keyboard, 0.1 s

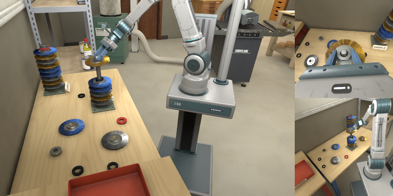R -276 404 1098, -66 64 -39, -50 0 86, 44. Base. Camera 730, 1 52 85, 100 -1 0

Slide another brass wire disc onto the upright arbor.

> f15 w1 x10
